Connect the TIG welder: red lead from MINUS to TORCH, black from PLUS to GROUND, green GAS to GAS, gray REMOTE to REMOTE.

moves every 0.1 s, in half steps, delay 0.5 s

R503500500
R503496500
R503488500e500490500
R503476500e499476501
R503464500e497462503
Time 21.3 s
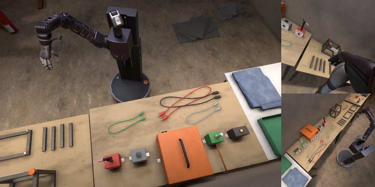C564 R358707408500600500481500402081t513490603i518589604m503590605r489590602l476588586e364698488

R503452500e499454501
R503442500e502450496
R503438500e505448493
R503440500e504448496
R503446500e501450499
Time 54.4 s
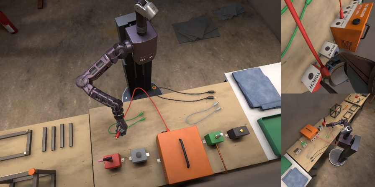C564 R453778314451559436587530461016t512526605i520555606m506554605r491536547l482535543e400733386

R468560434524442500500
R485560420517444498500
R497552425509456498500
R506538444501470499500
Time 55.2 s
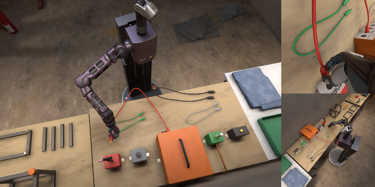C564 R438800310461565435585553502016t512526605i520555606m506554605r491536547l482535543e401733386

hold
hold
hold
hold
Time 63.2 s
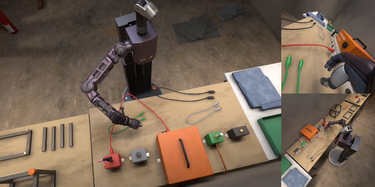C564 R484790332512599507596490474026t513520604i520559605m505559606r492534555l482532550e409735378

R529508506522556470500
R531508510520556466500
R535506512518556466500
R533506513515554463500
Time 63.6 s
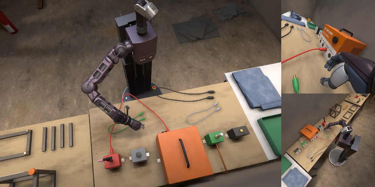C564 R489791333530594518581485443026t513520604i520559605m505559606r492534555l482532550e409737379

R531506510512552465500
R521506505507546472500
R515506505505538479500
R507504502502524487500
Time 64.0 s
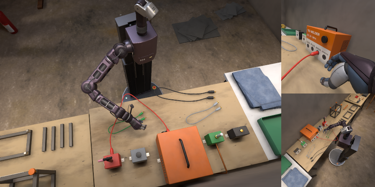C564 R495793334554583515552482417026t513520604i520559605m505559606r492534555l482532550e407739381

hold
hold
R503500500
hold
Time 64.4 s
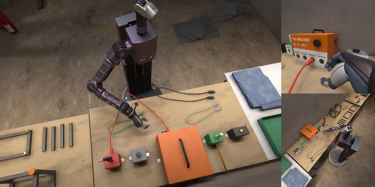C564 R501793335573568500517481403026t513520604i520559605m505559606r492534555l482532550e411761397

hold
hold
R504500502
hold
hold
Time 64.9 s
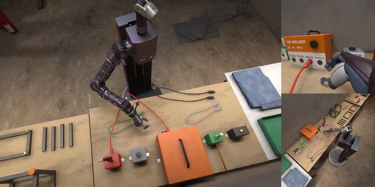C564 R501793335575566496512481403026t513520604i520559605m505559606r492534555l482532550e412765399

hold
B500501500
B502506504
B506516512
B510528521
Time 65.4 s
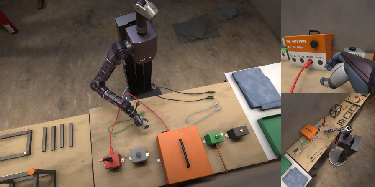C564 R502794335575566496512481403026t513520604i520559605m505559606r492534555l482532550e412765399

B514540529
B516550535
B519558541
B520563544
B521565547
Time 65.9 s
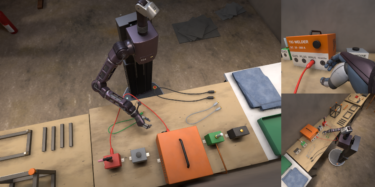C564 R511793336575566499515481403026t513520604i520559605m505559606r492534555l482532550e421765397

B520565547
B520563546
B519559542
B517552537
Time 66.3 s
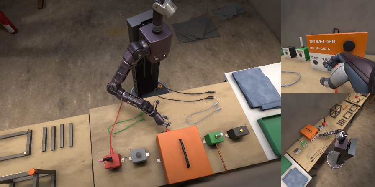C564 R549793341574566507526481405026t513520604i520559605m505559606r492534555l482532550e452765392

B514542530
B510531522
B507520515
hold
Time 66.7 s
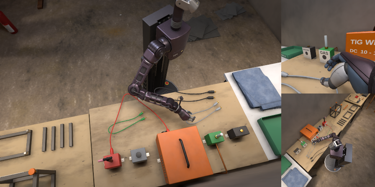C564 R587794351573567515536481409026t513520604i520559605m505559606r492534555l482532550e480765391

hold
hold
hold
hold
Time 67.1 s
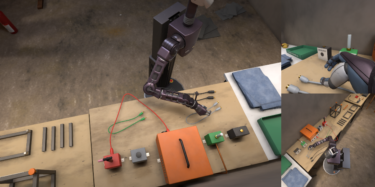C564 R613794361571567521544481412026t513520604i520559605m505559606r492534555l482532550e506765392

hold
hold
hold
R503500503
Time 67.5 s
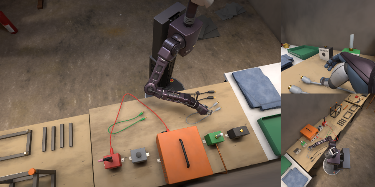C564 R614794361572566522544481412026t513520604i520559605m505559606r492534555l482532550e509765392

R517508507
R535518512
R556530517499502501500
R570540521
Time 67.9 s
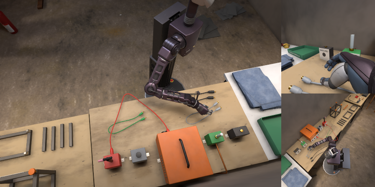C564 R615794361572566522544481412026t513520604i520559605m505559606r492534555l482532550e509765392

R578544524500504503500
R581546525
R571552523
R557556519499502501500
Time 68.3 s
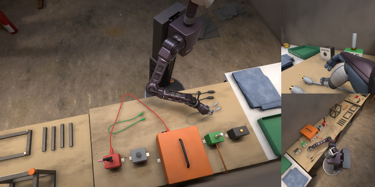C564 R620796363572566521544481412026t513520604i520559605m505559606r492534555l482532550e514769393

R536552513
R522540510t500504500i500496500m500494499
R510526505
R504516504i500496500
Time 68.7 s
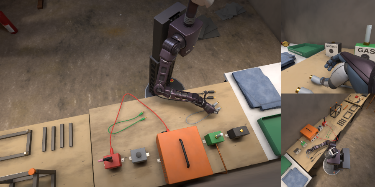C564 R632804366571567520543481412026t513520604i520559605m505559606r492534555l482532550e525776398

Rt500503500i500496500m500495500
Rt500503500i500496500
Rt499498500i500499500m500496500
Rt499503499i499498499m500498499
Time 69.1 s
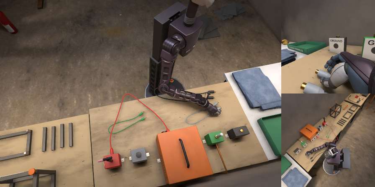C564 R639813368571568520542481411022t513522604i520557605m506556605r492534555l482532550e535781403

Rt500512496i499493498m499494497r500500498l500501499
Rt500511497i499494498m499495497
R500498500t500505499i500499499m500500499r500500499
Rt500498500i500503500m500505500r500500501l500500501
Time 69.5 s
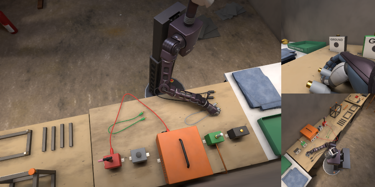C564 R639814369571568519542481411016t513524604i520554605m506551605r492534555l482532550e536781403

Rt500496501i500505501m500507501
R501498501t499495501i500504501m500507501
Rm500503501
Rt499496500m500501500
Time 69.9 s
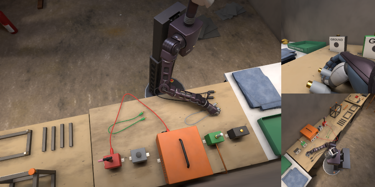C564 R639814369571568519542481411014t513525604i520553605m505551604r492534554l482533549e535781403

hold
hold
hold
hold
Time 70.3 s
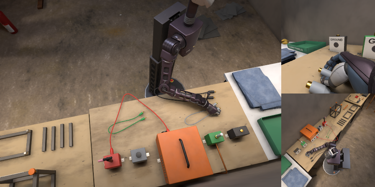C564 R639814368571568519542481411023t513522605i520558606m505558605r492534555l482533550e535781403

Rt499498501
hold
hold
hold
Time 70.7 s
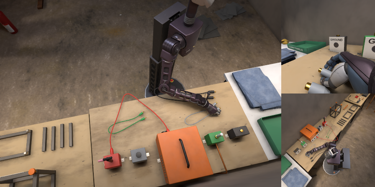C564 R639814368571568520542481411025t513521604i520558606m505558605r492534555l482533550e535781403

R493504498t499505500i500494500m500495500
R486504494
R486504494t499506500i500493500m500495500
Ri500495500m500495500
Rt498500499i500498499m500495500
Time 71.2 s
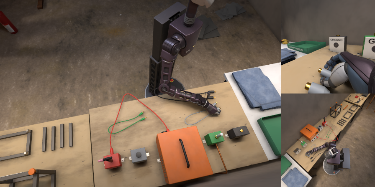C564 R639814368571568520542481411025t513521605i520558606m505558605r492534555l482533550e535781403

Rm500494500
Rm500494499
Rt499497500i499506500m500508499
R501500504t499497500i499507500m499510499
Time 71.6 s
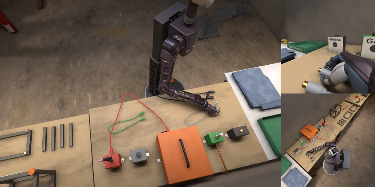C564 R637814367571568520542481411016t514525605i520553606m505553605r492534555l482533550e534780402

Rm499511499
Rt498496500i500501500m500503500
Rm500499500
hold
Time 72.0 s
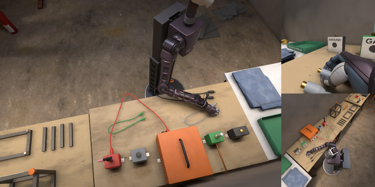C564 R637814367571568519542481411016t513523605i520552605m506550606r492534555l482533550e534780402

hold
R493502498t499503500i500494500m500495500
R486504494
Rt499504500i500494500m500495500
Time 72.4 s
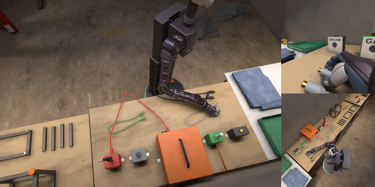C564 R637814367571568519542481411025t513522604i520559605m505560605r492534555l482533550e533781403

Rt499503501i500494500m500495500
Rt499498500i500499499m500495500
Rm500494500
Rm500494499
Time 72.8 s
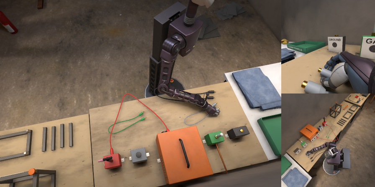C564 R637814367571568520542481411023t513521604i520557606m505557605r492534555l482533550e533780402

R500494503m500494499
R501476504t499504499i500499500m500497498
R501444501t500513497i499495499m499494497r500500499l500500499
R501410501t501518495i499493498m499493496r500500497l501500498e485480471
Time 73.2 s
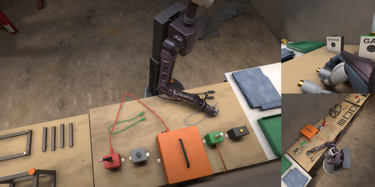C564 R635814366571567519542481411016t514523605i520552606m505552606r492534555l482533550e532780402

R494384500t500511498i499497499m499495498
R483368499503500500500t501512497i499496499m500494497l501500498
R459374493506500500500t501514496i499495498m500493497r500500498l500500498
R431388486510502502500t501516495i499493498m500492496r500500498
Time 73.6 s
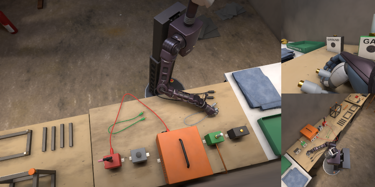C564 R635812367571568520542481411016t513522604i520552605m506549605r492534555l482533550e531779401

R403408479514504504500t501518494i499492497m499491495r500500498l500500498
R385422476517504504500t501520493i499492497m499490495r500500498e386408462
R375434474518504502500t502521493i499491497m499489495r500500498l500501498e374386470
R373438474517504501500t502521492r500500498
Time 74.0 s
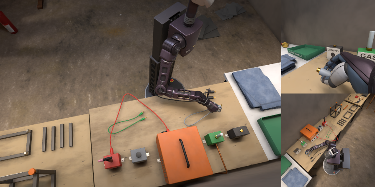C564 R633790366571568520542482411013t513524604i519551605m505549605r492534552l483533547e526773393

R392446478516504499500r500501498l500501498
R424460484511502501500
R450474489507502499500
R459482491506502500500e463406498
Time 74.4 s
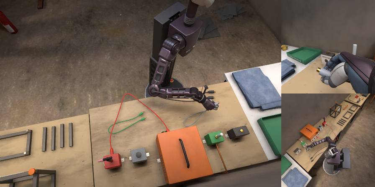C564 R618775363570567523540490409013t513524604i519551605m505549605r492534550l482533545e513763388

R459482491506502500500t502520493m499488494r499501499l500501500e467404500
R462482494506502500500t501517495i499492498m499490495e471426507
R455480492506504500500t501513496i499494498m499491496e470484529
R429474486507510499500e452544569
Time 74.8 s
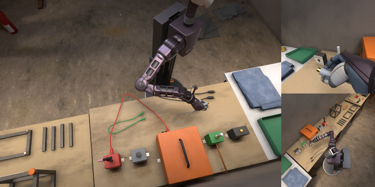C564 R597765359571565528538499407012t513525604i520551605m505549606r492535548l482534543e492740385

R392466478509516498500t501514496m500492496r500501500
R367466477507520496500t501516495m500491495
R360468478506526495500t502518494i499493498m500490495
R360478478504532496500t502520493i499492497m500489494e476574615
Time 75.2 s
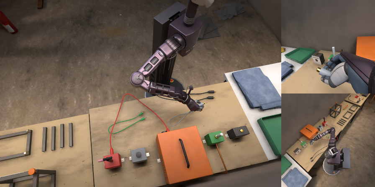C564 R588761357571564530536503407013t513525604i520551605m505549606r491536547l482535543e485724387

R362488478502538496500t502521492i499491497e488564607
R362498478499544496500e494554602
R362508478497550497500e507558595
R361516479495558497500e517560592
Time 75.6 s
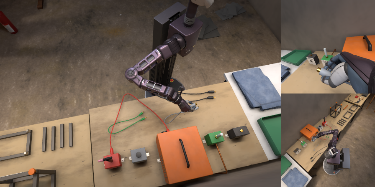C564 R572756353575561526529506404013t513524604i520551605m505549606r491536547l482535543e477734401

R364524482493562498500
R366528482492564500500
R368530481492564500500
R368532481490566501500
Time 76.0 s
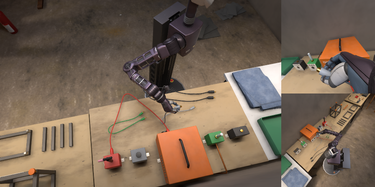C564 R546753348581558509507507400012t513525604i520550605m506549605r491536547l482535543e473746421

R371532478491568502500
R375528474494568502500
R381522469496568501500
R392514460500568500500
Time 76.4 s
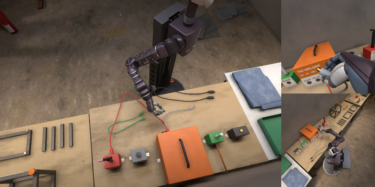C564 R517757343578556472465503407012t513525604i520551605m506549606r491536547l482535543e477757441

R403508458501566499500
R423502459503556497500
R441500467501544499500
R469498480501526499500
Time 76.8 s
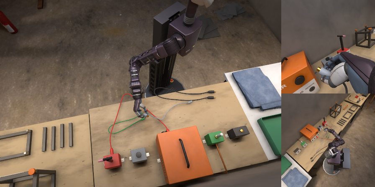C564 R494762339562555443433499426012t514525604i520551605m506549605r491536547l482535543e483763444

R491498492500512500500
Rt500514496i498494498m498493497
hold
hold
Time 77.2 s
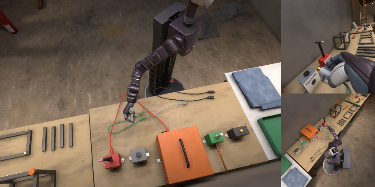C564 R474764331535554424409500458012t514525604i520551605m506548605r491536547l482535543e490770435

hold
R503500497
R504498496
hold
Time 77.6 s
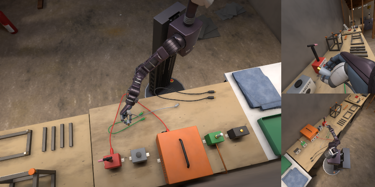C564 R470764328526555420405501469012t514525604i520551605m506548605r491536547l482535543e492772430

hold
hold
hold
hold
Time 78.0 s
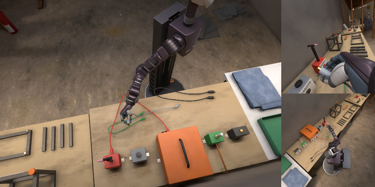C564 R470764328526555420405501469012t514525604i519552605m504548605r491536547l482535543e492772430

R481486503501500507500t499514496m501494497
R458472508501500516500
R427456514499500525500e455462513
R410448519497498532500
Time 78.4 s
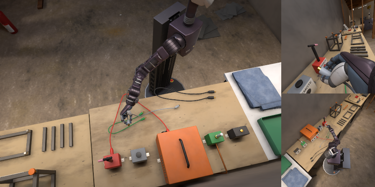C564 R470764328526554420405500469012t514525604i519552605m504548605r491536547l482535543e492772430

R399450531495498534500
R398462545494498529500
R405492568495500518500t498515495i500493498
R422518580498500510500m499493497e483476577
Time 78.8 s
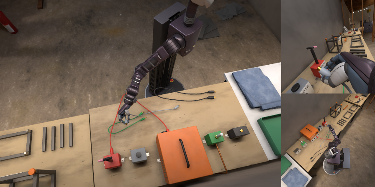C564 R463760329522556420405493469013t514524604i519552605m506548605r491536547l482535543e488768431

R460546573504500507500t499518494i499492497m499492496
R504564547511500506500t499514496i499494498m499493497
R552572504517500507500
R585568470518500505500
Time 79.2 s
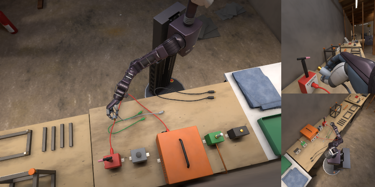C564 R444753336513557419409475468013t514525604i519551605m506548605r491536547l482535543e481761439

R602564449519500507500
R601562445519500507500t501514495
R597564440521500508500t502516494i499492497m499492496
R590566436522500507500t503515495i499492498e541530432
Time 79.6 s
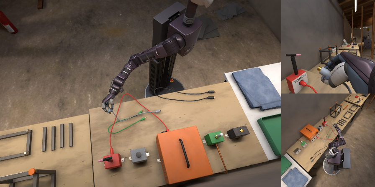C564 R439762347511561421410473467012t512525604i519551605m505548605r491536547l482535543e481761448

R582568427526500509500t503517494i499491497m500491496e536518423
R574572421529500509500t503519493i498490496m500490495e532510413
R569572415531500510500t503520492i498489496e535504401
R562572413529504509500m499490495e540500397
